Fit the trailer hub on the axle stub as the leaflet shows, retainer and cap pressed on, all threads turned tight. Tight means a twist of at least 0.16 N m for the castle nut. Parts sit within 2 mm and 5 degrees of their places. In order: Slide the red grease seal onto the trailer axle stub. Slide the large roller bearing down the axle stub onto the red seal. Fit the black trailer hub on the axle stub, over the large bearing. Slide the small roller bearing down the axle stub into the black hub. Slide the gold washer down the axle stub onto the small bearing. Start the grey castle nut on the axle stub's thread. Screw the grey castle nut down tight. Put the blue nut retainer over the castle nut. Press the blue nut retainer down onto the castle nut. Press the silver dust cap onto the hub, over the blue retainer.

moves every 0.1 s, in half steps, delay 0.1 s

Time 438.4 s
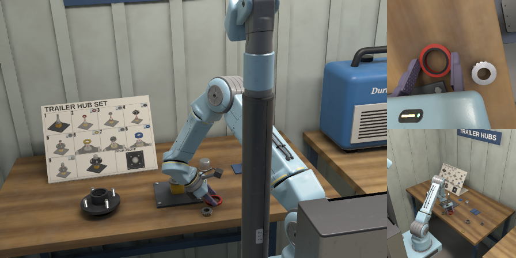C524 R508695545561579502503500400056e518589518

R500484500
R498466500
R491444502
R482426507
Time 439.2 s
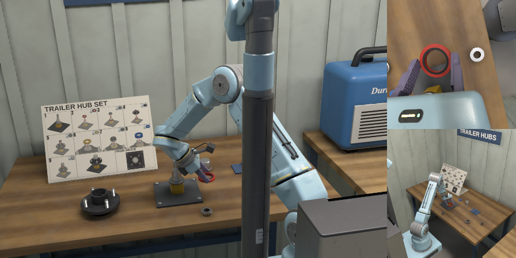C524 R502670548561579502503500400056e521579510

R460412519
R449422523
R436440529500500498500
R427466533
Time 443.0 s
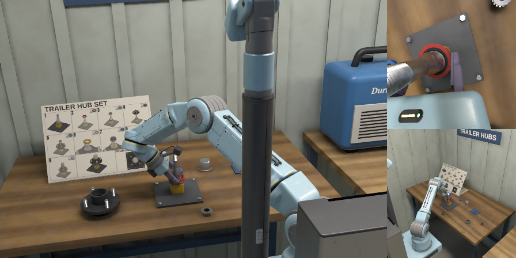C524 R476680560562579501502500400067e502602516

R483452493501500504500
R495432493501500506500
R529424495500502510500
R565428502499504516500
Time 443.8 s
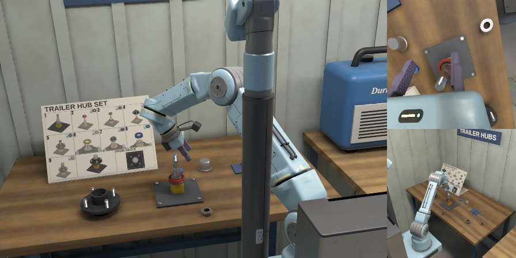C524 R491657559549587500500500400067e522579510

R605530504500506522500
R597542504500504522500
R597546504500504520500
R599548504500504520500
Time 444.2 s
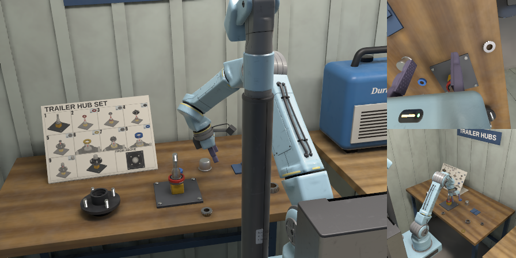C524 R513662560533594499496500400067e542570510

R597546504502504523500
R599546504502504523500
R599546504502504521500
R597546506502504521500
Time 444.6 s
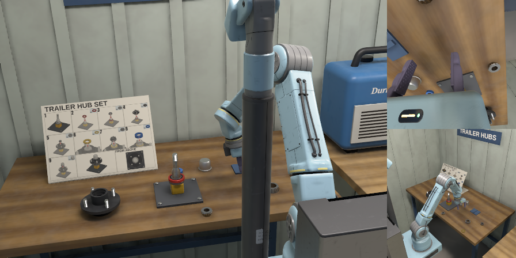C524 R535673560517598499493500400067e558568510

R589542505501504518500
R575536504501504516500
R555526502502504513500
R535514500500502508500
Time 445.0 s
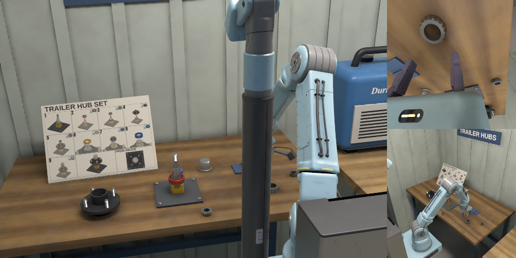C524 R554682561503600500490500400067e574570512

R514506501
hold
hold
hold
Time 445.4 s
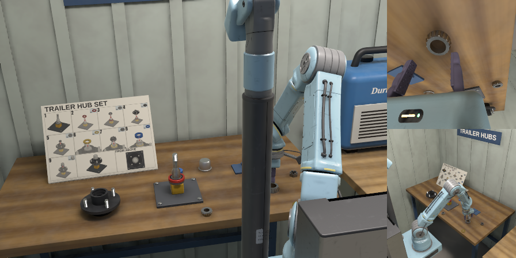C524 R559684562500600500490500401067e579571512

R500512500500500500497
R500524500
R500534500
R502538498
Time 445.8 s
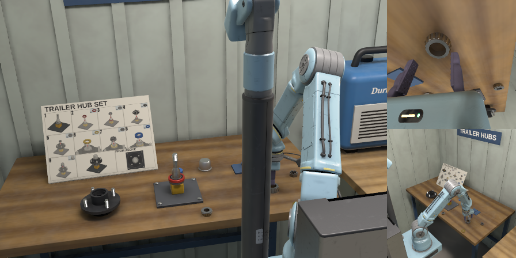C524 R559687562500600500490500401064e579573514

R502534500
R500524500
R498514500
hold
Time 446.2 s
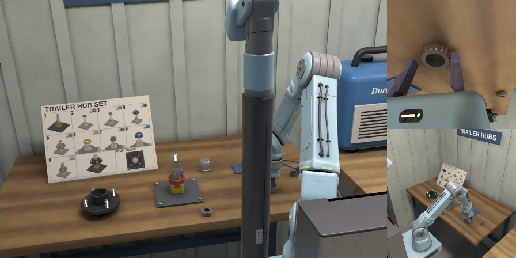C524 R559694562500600500490500401064e578576518

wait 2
R502500500500500500460
R500500500500500500460
R500500500500500500460
R500500500500500500460
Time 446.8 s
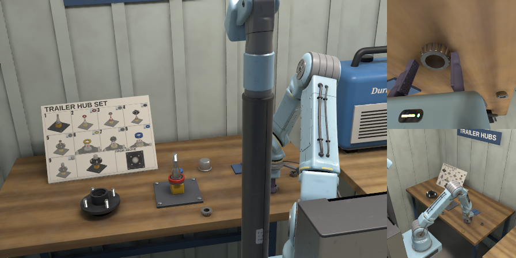C524 R559694562500600500490500401057e578577519

R500500500500500500490
R500500500500500500490
R500500500500500500490
hold
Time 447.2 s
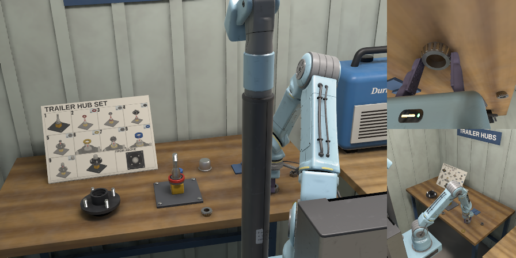C524 R559694562500600500490500401050e578577519

R500492500
R500478500
R488460500
R467440500
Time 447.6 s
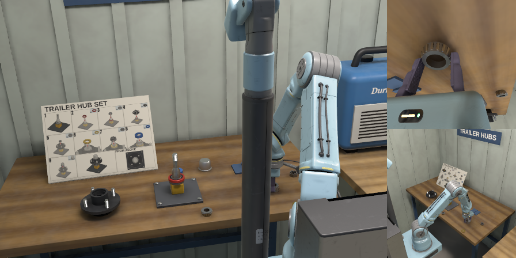C524 R559692562500600500490500401050e578576517

R441432499
R421434499
R409442499
R404442500
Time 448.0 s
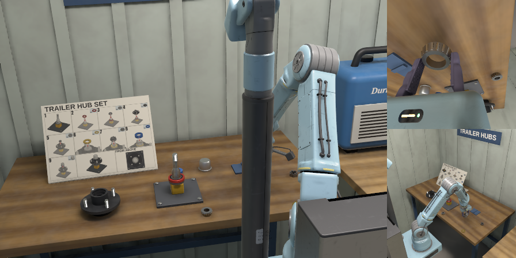C524 R547679561500600500490500401050e572569511

R403440498
R403440498
R405442498
R404442500
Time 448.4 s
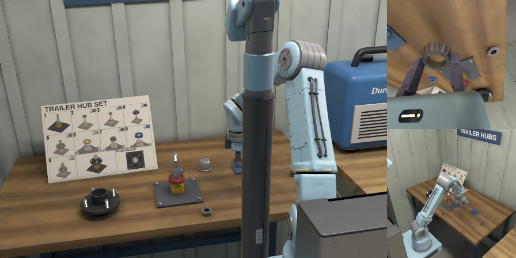C524 R526666561500600500490500401050e562566507

R404444500
R400450500
R396460499e451514511
R393474498500500498500e446522518
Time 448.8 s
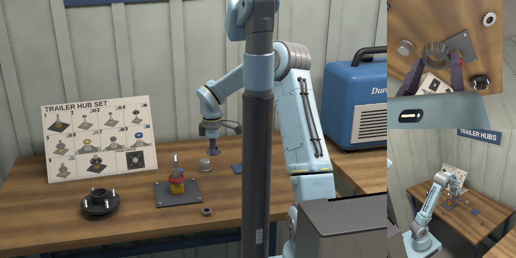C524 R505653561500600500490500401050e552566506

R394490498
R401504498
R419510499
R447510500
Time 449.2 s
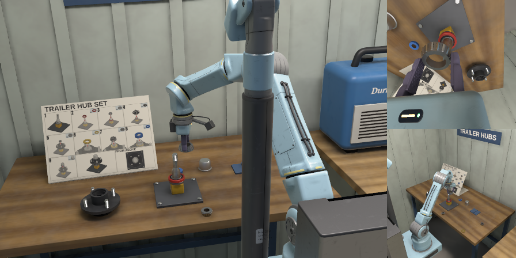C524 R482650561501600500490500401050e539572511

R474506499
R492502500
hold
hold
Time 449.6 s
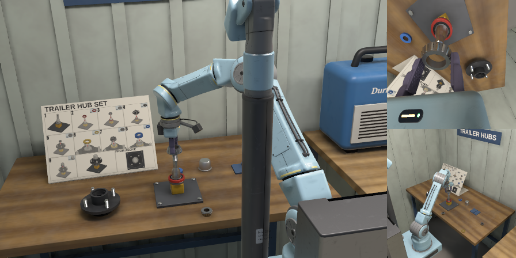C524 R474652561500600500490500401050e534575513

hold
R500508500502500500500
R500520500
R500540502
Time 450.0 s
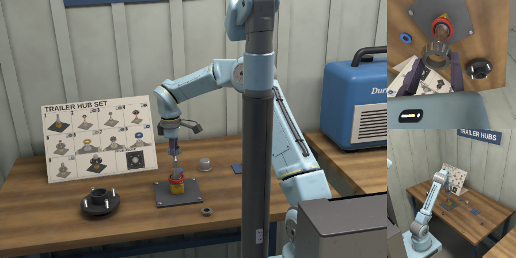C524 R474653561500600500490500401050e534575513

R502554500
R500558500
R500552500
R500540500
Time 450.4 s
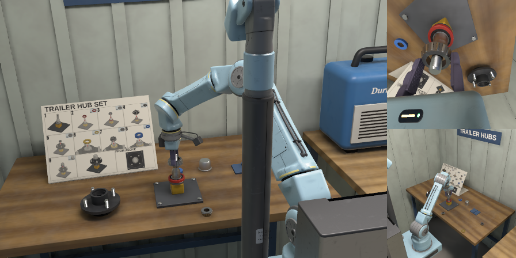C524 R474665561500600500490500401050e533579516

R500530498
R500522500
R500518500
hold
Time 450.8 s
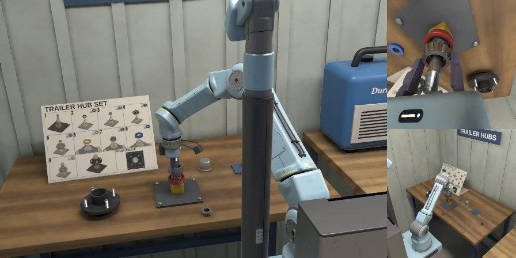C524 R474671561500600500489500401050e532581518

R500502500
hold
hold
R500500500500500500522
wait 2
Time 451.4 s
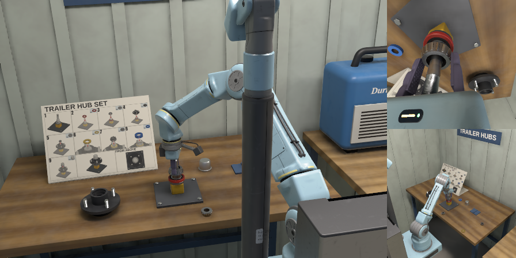C524 R474672561500600500489500401051e531582518

hold
hold
hold
R500494498
R501482496
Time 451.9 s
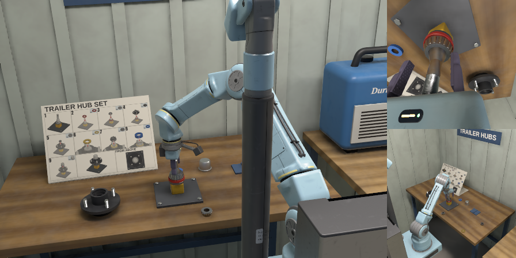C524 R474672561500600500489500401072e531582518

R488470490
R463462479
R437472470
R415496466
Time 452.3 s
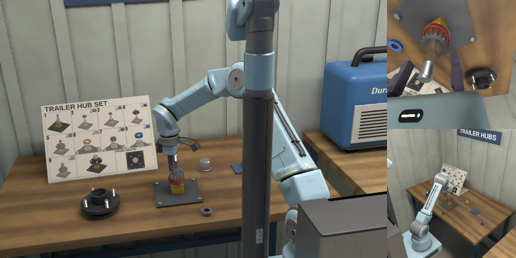C524 R471666558500600500489500401072e530580516

R401514463
R395518462
R399516463
R397518462
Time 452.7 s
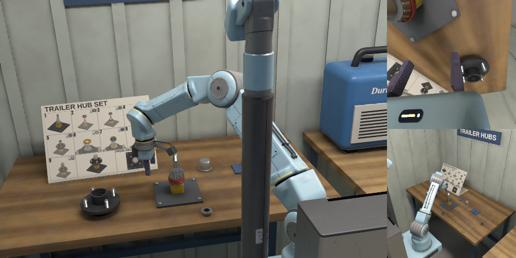C524 R451667551500600500489500401072e516586513

R397518462e427558486
R399518463
R403518465
R409516466
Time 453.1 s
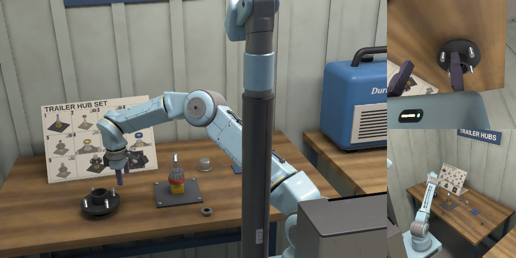C524 R428671543500600500489500401072e500598510

R430514475
R452508483
R473504491
hold
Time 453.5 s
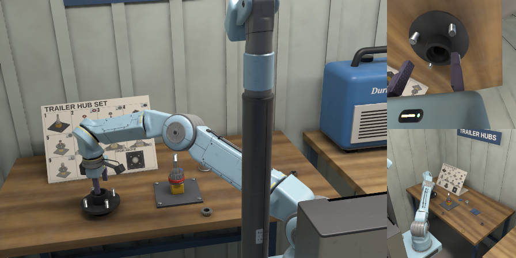C524 R413673537500600500489500401072e486612504

R500500500
hold
hold
R498510502
R495522503500502500500
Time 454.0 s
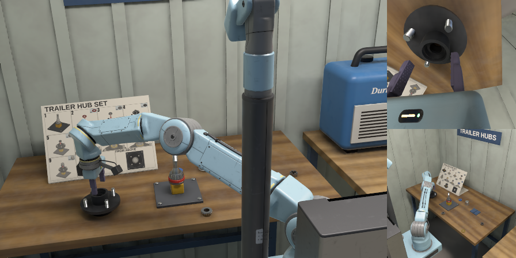C524 R411674536500600500489500401072e485613504

R497532504
R500536502
R500536500
R500526500
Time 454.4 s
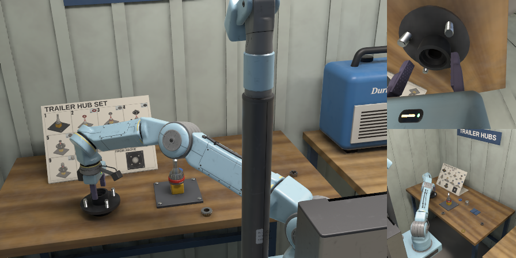C524 R411680537500600500489500401072e484616504

R500514500
hold
hold
hold
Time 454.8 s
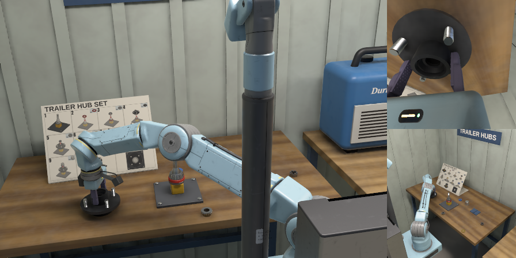C524 R411684537500600500489500401072e484618505

R500500500500500500460
R500500500500500500460
R500500500500500500460
R500500500500500500460
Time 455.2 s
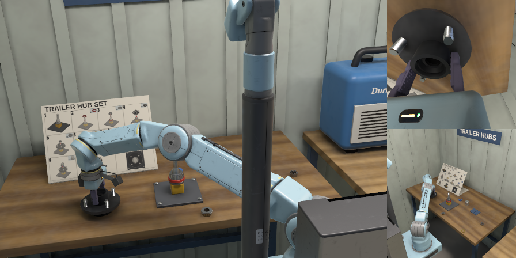C524 R411684537500600500488500401058e484618505

R500500498500500500490
R500500498500500500490
R500498498500500500490
R500486498
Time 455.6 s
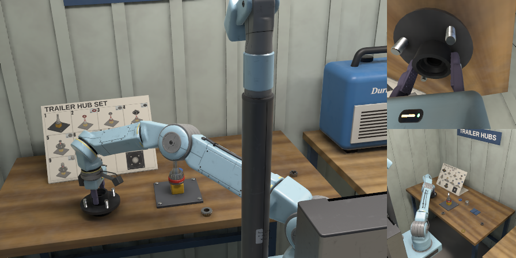C524 R411684537500600500488500401058e484618505

R502470498
R517440505500498500500
R538412515504496501500
R564392526506492501500
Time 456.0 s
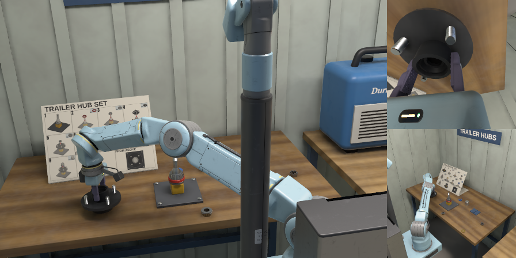C524 R413678538501600498490498401058e485615505

R578402529504490501500
R584412532504490501500
R586418530504490501500e578422517
R586416530504490501500e577428511
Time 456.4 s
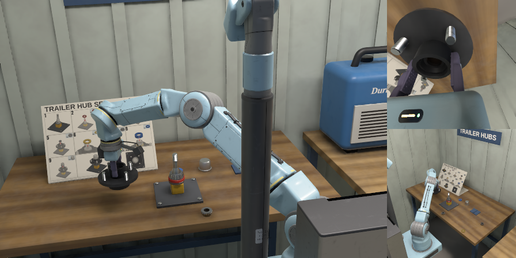C524 R430660544500600498497498400058e500596508

R587416533504490501500e573432500
R586418530504490501500
R586422530504488501500
R593436534504488501500
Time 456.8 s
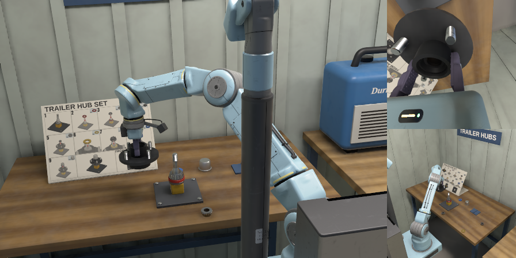C524 R449645550500600498505498400058e516583510

R599452537504488501500
R595474534504488501500
R584490530504490501500
R563498522504494501500
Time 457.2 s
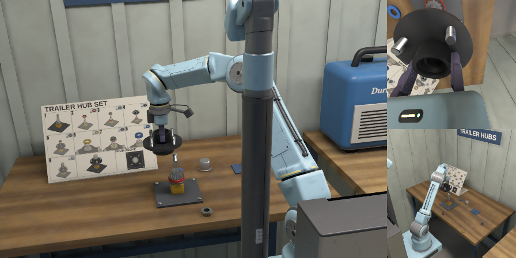C524 R469639557500600499514499401058e531574509

R538496513504496501500
R515492505
hold
hold
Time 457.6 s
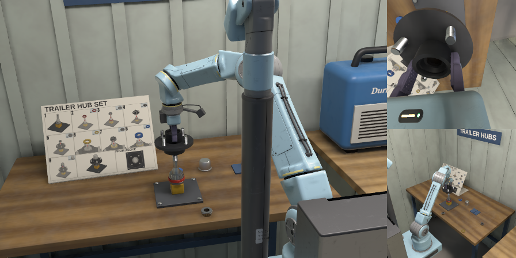C524 R476641560500600499517499401058e537572510

hold
R500488500506500501500
hold
R500496498
R500508500
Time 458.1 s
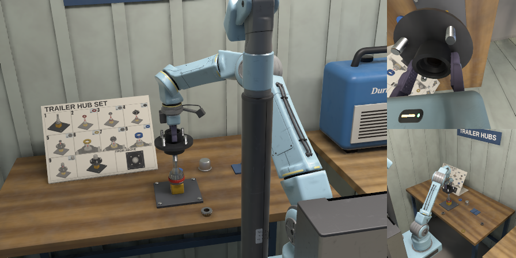C524 R476641560500600500517500401058e537571509

R502528500504498501500
R502550500
R502566500
R500568500
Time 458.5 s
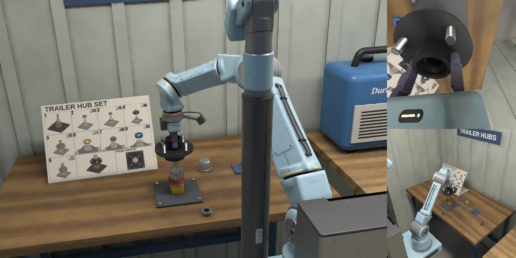C524 R476649560500600500518500402058e537573511

R500556500
R500538498
R500522498
R500514498
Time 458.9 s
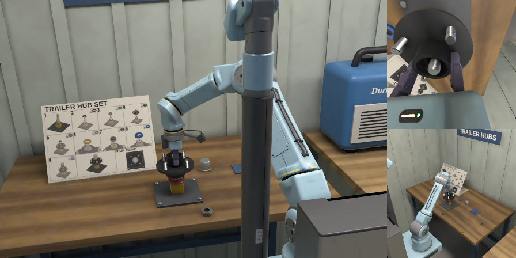C524 R476664560500600500517500402058e535578516

R500506500
hold
hold
R502500502502500500510
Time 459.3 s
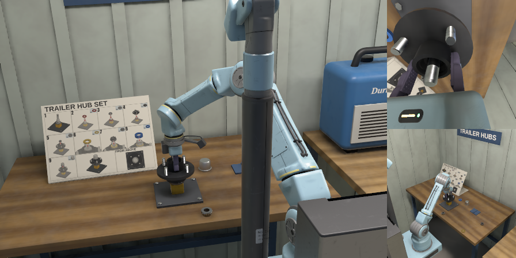C524 R476668560500600500517500402058e534579517

R502500502502500500509
hold
hold
R502500500
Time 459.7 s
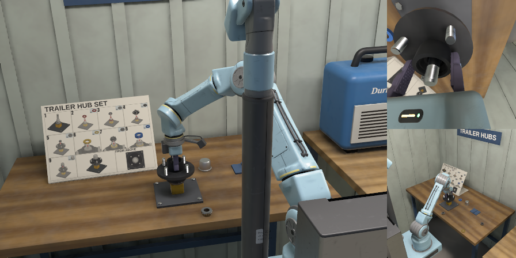C524 R476668560500600500517500402067e534579517

R502490500
R502474498
R503448496
R506428491
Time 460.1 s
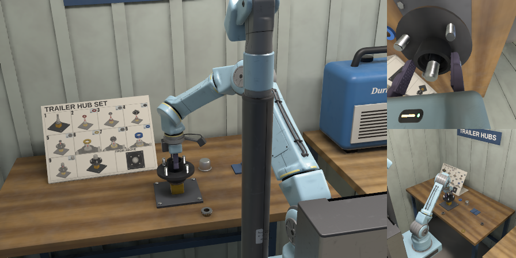C524 R476665560499600501517501402067e535578516

R520432471
R538448452
R555478433498502500500
R565508423
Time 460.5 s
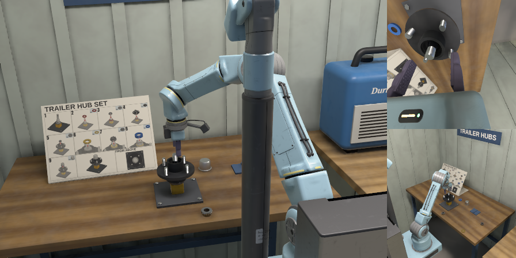C524 R480651554499600501517501402067e540569507

R563540424e540466461
R553564435
R542586449
R534592460
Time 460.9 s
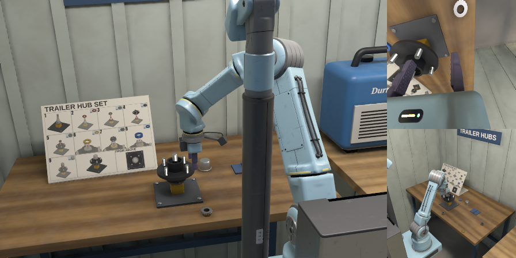C524 R493659538500600501517501401067e548562499

R529590467
R524580470
R516558479
R511536486
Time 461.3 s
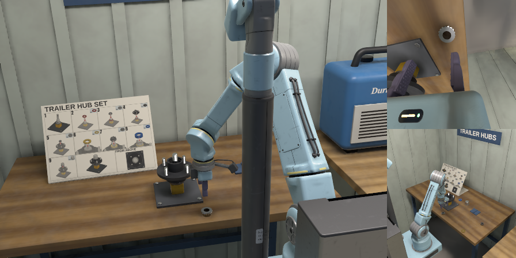C524 R500678531500600500516500401067e545565503

R507516493
R502504498
hold
hold
R500510500500502500485
